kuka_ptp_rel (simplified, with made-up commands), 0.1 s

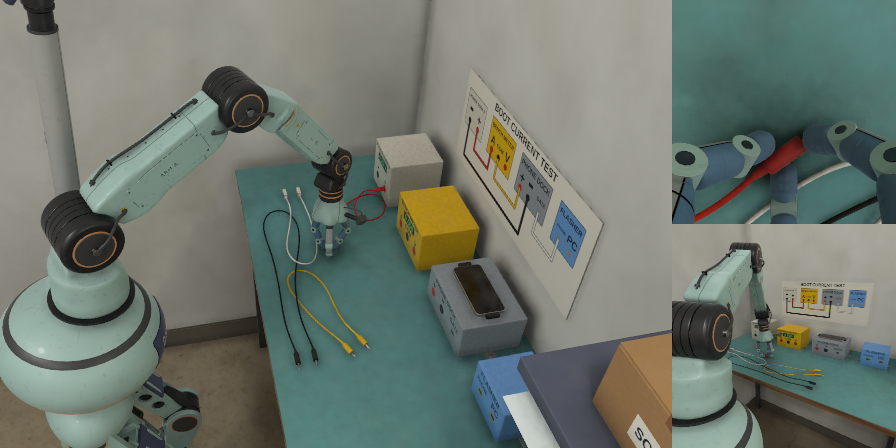R joints -24 51 84 -12 44 -162, 500 210 16, -3 -12 -99, -97 -25 6, 19, tips 0 -16 146, 20 11 146, -12 7 146. Torso joints 291. Base. Camera 220 -968 1119, 19 74 -65, 97 -23 2

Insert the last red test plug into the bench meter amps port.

PTP_REL {A1 0.01, A2 -0.64, A3 0.09, A4 0.11, A5 0.51, A6 -0.17}
GRIP(1.7)
SET_thumb({thumb_x 0.0, thumb_y 2.3, thumb_z -1.2})
SET_index({index_x -4.1, index_y -2.3, index_z -1.1})
SET_middle({middle_x 2.9, middle_y -2.3, middle_z -2.0})
